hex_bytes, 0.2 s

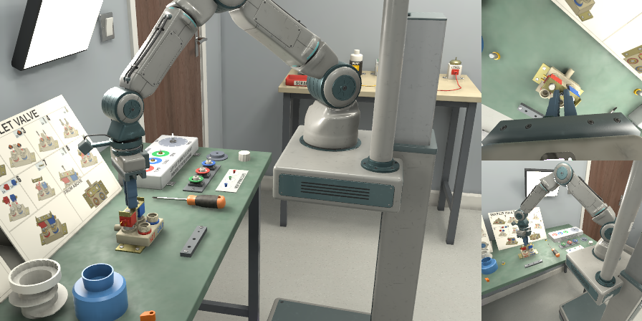R -250 514 1066, 0 100 0, -47 0 88, 7. Base. Camera 603, 0 36 93, 100 0 0

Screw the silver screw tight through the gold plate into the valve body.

8008008078037FDD10FFF800800800
